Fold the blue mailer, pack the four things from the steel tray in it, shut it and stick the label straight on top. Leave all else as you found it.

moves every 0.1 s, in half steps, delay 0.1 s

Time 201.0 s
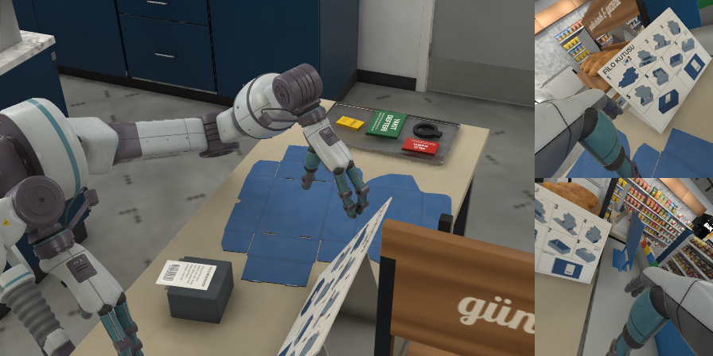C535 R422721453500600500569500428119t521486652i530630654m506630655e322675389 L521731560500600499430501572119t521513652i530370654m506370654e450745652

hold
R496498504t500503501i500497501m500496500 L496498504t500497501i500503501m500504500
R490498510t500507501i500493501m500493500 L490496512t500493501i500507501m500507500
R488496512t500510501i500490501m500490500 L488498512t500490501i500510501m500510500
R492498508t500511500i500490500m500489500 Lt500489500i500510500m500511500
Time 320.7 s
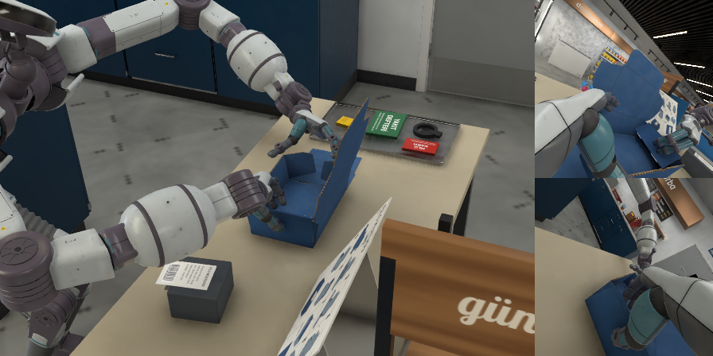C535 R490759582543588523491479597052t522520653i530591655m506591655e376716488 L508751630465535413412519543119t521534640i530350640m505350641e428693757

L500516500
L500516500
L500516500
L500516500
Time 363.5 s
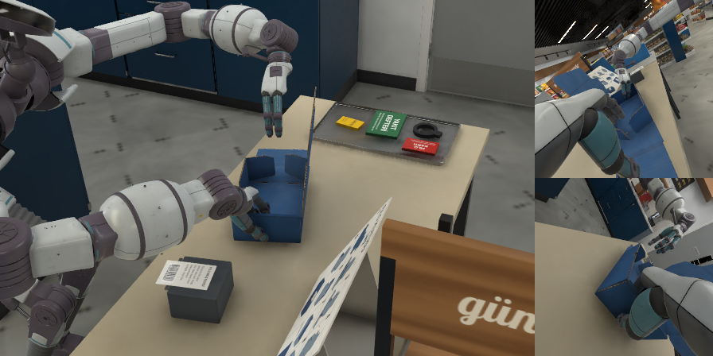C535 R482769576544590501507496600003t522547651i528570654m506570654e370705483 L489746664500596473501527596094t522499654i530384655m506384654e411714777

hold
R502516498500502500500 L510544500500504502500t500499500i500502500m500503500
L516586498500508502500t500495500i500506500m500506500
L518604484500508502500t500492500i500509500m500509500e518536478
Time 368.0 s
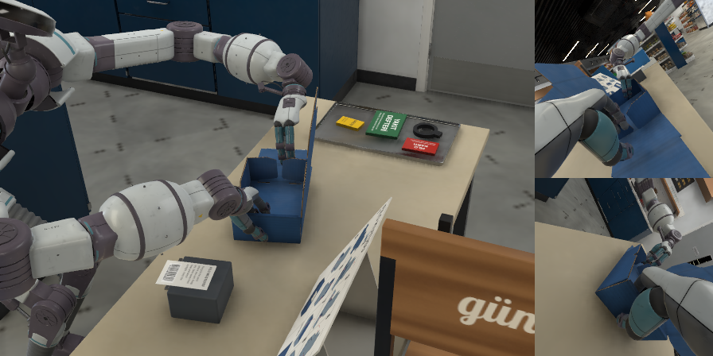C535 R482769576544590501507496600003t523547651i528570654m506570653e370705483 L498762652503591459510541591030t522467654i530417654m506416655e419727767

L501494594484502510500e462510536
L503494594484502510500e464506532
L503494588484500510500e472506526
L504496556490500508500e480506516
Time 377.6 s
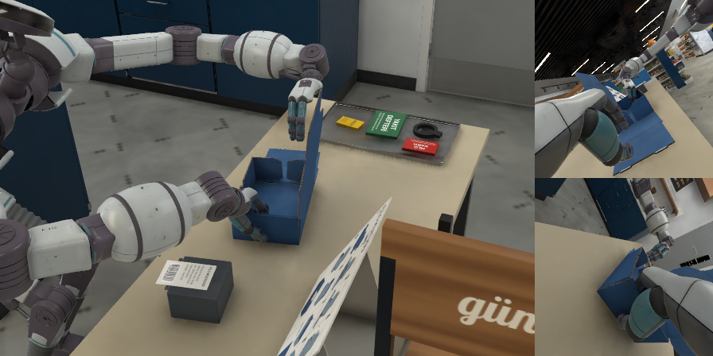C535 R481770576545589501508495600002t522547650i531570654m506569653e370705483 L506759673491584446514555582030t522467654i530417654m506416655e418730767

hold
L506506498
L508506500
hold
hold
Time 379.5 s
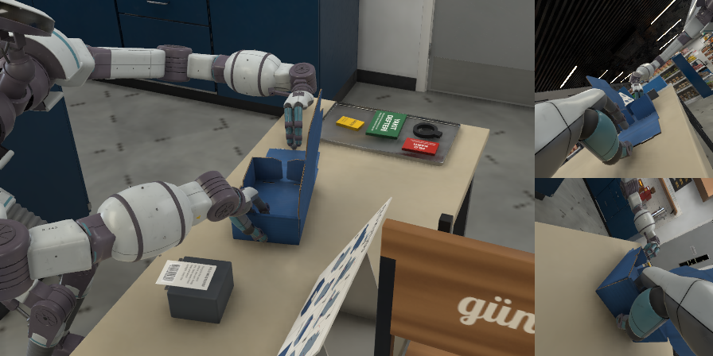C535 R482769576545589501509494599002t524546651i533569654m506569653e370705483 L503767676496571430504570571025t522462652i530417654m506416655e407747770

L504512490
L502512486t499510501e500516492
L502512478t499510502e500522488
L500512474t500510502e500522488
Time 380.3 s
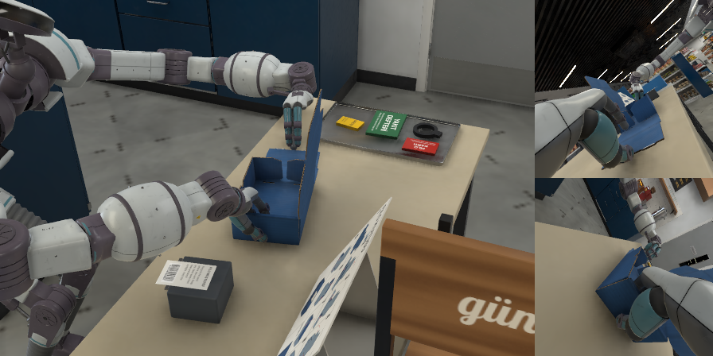C535 R482769576545589501509494599002t524546651i533569654m506569653e370705483 L502765673496572430505570571034t521471653i530417654m506416655e407750769

L504494490t501502501
L504486490t501499500
L502476486t501496500
L502466482t501493499
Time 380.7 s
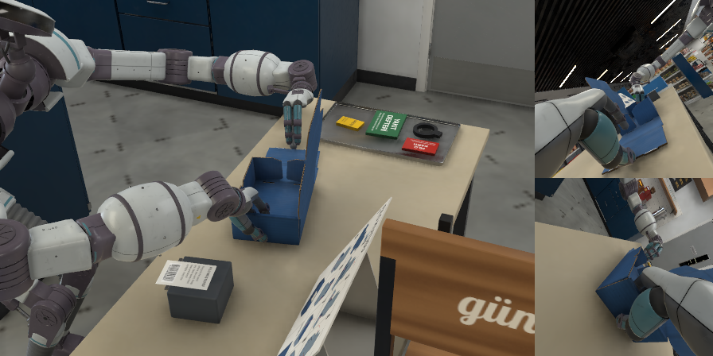C535 R482769576545589501509494599002t524546651i533569654m506569653e370705483 L502762672496571430504570571040t521477654i530417654m506416655e408749769

L500460472t501490499
L498458462t502486499e512486496
L496464450t502484498e512490494
L494472438t503481498e514496488
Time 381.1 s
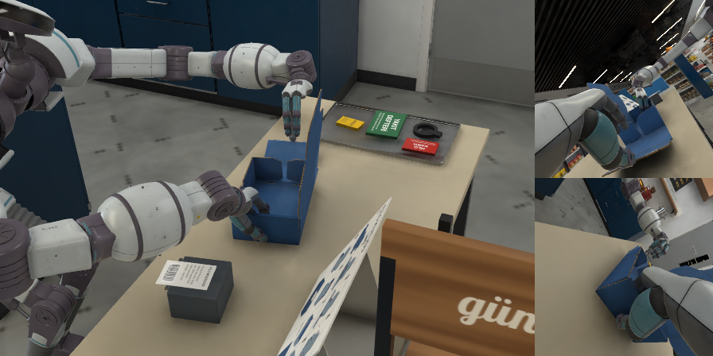C535 R482769576545589501509494599002t524546651i533569654m506568653e370705483 L502753669496572431504569572042t520480655i530417654m506416655e409747769

L494486428t503479497e514508482
L494498428t503485497e514512480
L496512440t501495499e510516482
L496520450498500502500t500501500e508512486
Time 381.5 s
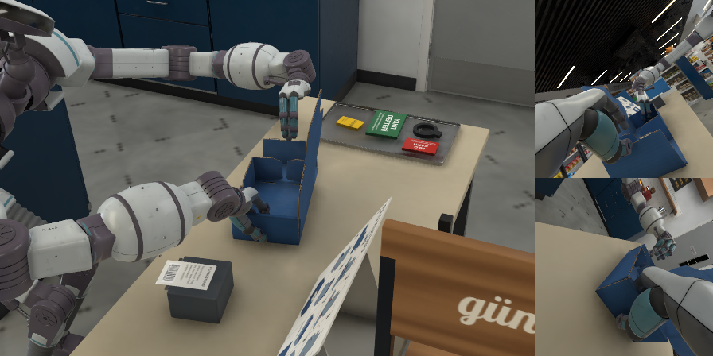C535 R482769576545589502509494599002t524546651i534569654m506569653e370705483 L500749656496572431505570572020t523458651i530417654m506416655e412746767

L498526458512500500500t500503501
L500526462528500498500t499505501
L502520472538500498500t499506501
L502520480540500498500t499506501
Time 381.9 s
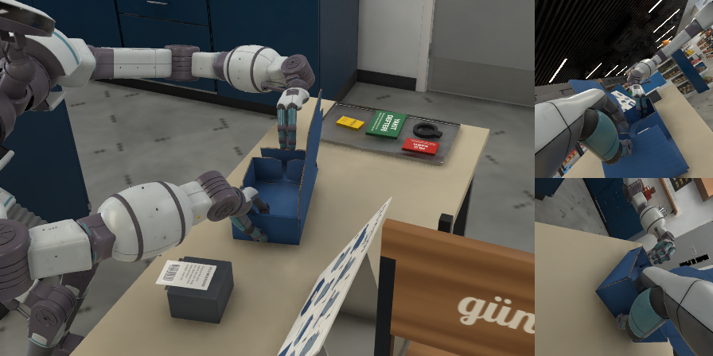C535 R482769576545589501509494599002t524546651i534569654m506569653e370705483 L498753649496580440505561579023t522460652i530417654m506416655e415744764

L504516486540500498500t499506501
L504514488540500498500t500505501e528446488
L504512490540500498500t500505501
L506510492538500498500
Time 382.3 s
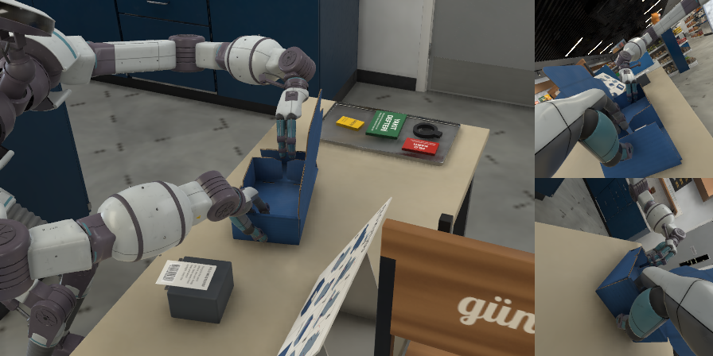C535 R482769576545589501508494599002t524546651i534569654m506569653e370705483 L498756647497593464506536593030t521467653i530417654m506416655e420735762

L506510494526500498500t500502501
hold
hold
Lt500498500
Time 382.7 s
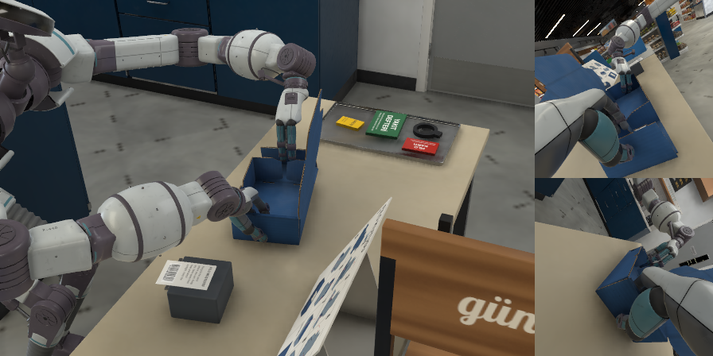C535 R482769576545589501508494599002t524546651i534569654m506569653e370705483 L498757647499598478506522597033t521470654i530417654m506416655e424729759

hold
hold
L506510502510504500500t500497499i500503500m500504500
L510514508520510500500i500504500m500505500
L512516510526512498500i500504500m500505500
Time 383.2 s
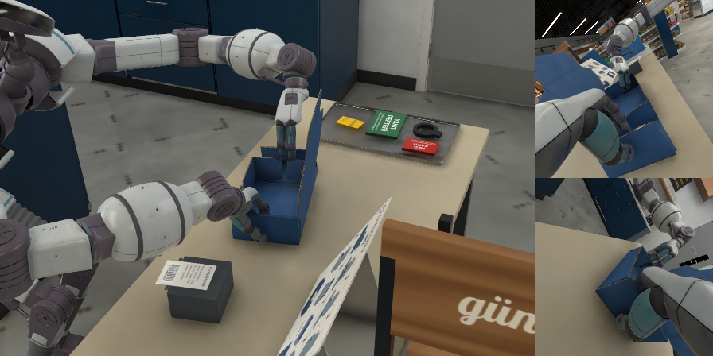C535 R482769576545589501509494599002t524546651i534569654m506569653e370705483 L498757648499598482508518598029t521468654i530418654m506418655e425728759

L512516512526512498500i500504500m500505500
L510510512518508498500i500504500m500505500
L508504514i500505500m500505500
L508502518i500505500m500505500e496486510
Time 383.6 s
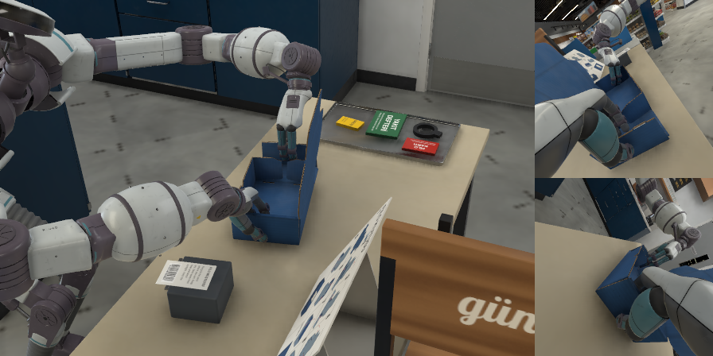C535 R482769576545589501508494599002t524546651i534569654m506569653e370705483 L500759651500600496515504599023t522467653i530424655m506425655e429725754

L508500520i500505500m500505500e496490510
L508502518i500505500m500505500
L508506516500500502500i500505500m500505500
L508506516492500502500i500505500m500505500
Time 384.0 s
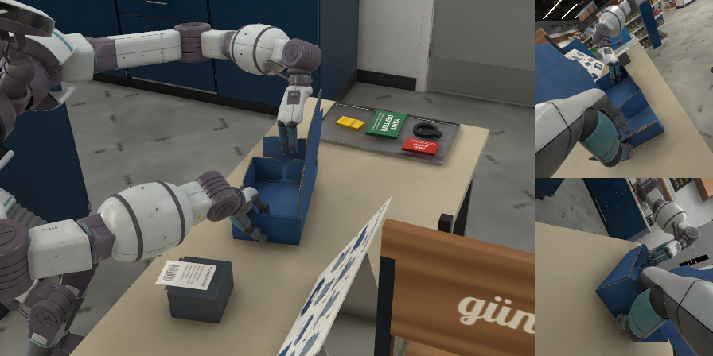C535 R482769576545589501508494599002t524546651i534569654m506569653e370705483 L500759655500600496515504599016t521467653i530430655m506431655e428723756

L508504516484500504500i500505500m500504500
L506506512486500502500t501485497i500508497m500504498
L506506504t503469491i499517492m501509495
Lt504460484i499522488m501512493
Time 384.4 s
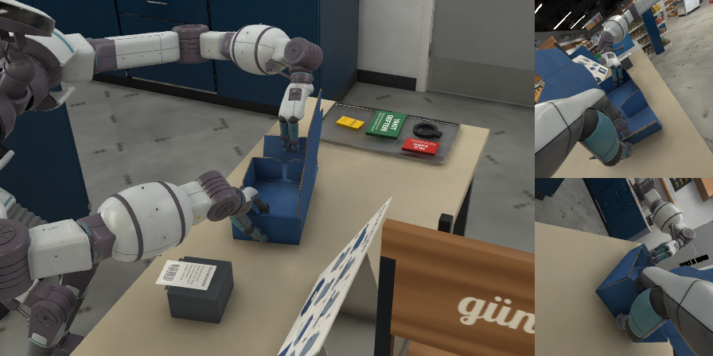C535 R482769576545589501508494599002t524546651i534569654m506569653e370705483 L501759658499599488515512598003t522460652i530438653m506436654e425726759

L506504496500500502500t504468486
Lt504469487i500521490m500512495
Lm500512494
Lm501512494
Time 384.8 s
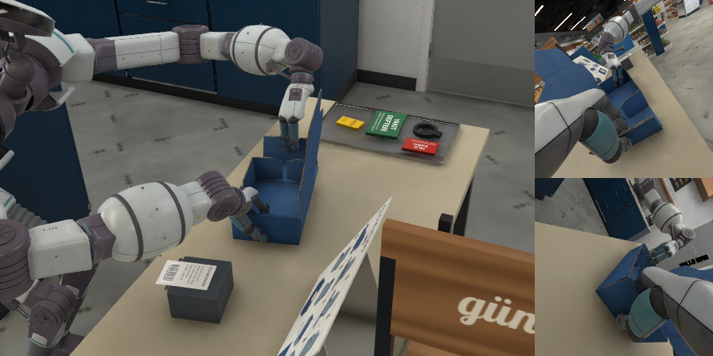C535 R482769576545589501508494599002t524546651i534569654m506569653e370705483 L501759658498599488515512598000t522456651i529439653m505438654e425726759

Lt504468486
L506496498
L504480496
L504462490502498500500
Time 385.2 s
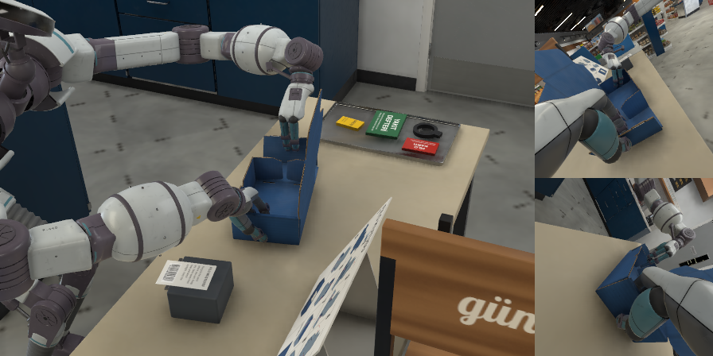C535 R482769576545589501509494599002t524546651i534569654m506569653e370705483 L501758657498599488515512598000t521456651i528439653m505438654e425726758

L502452480506500500500e514468488
L500446464512500498500
L498442448514500498500
L494446434512500498500
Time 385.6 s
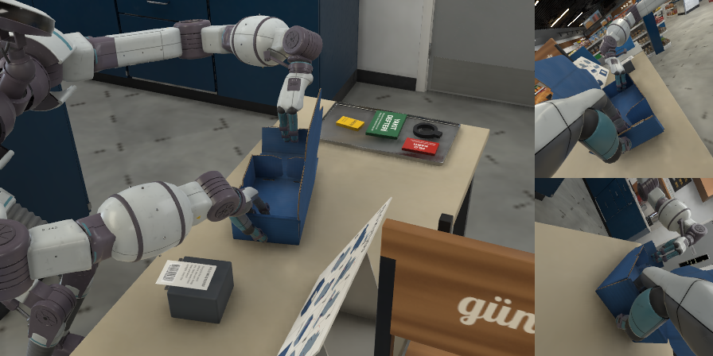C535 R482769576545589502509494599003t524546651i534569654m506568653e370705483 L500747653499600493515507599000t521456651i528439653m505438654e428721756

L492456422
L492472416e530482452
L491486412e526486454
L494498430t504470487i500522488
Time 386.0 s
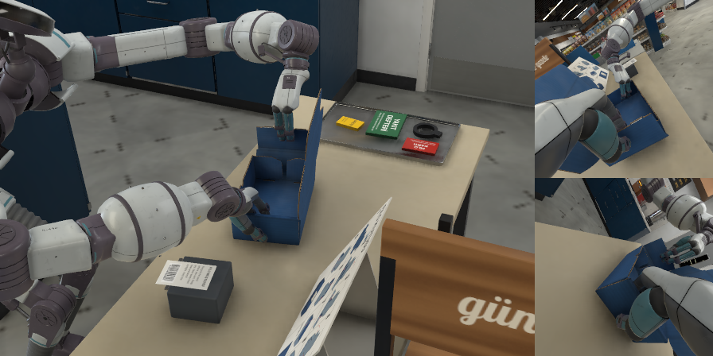C535 R482769576545589502508494599002t524546651i534569654m506568653e370705483 L497739638499600497515503599000t521455651i528439653m505437654e434716747

L500502460
hold
hold
hold
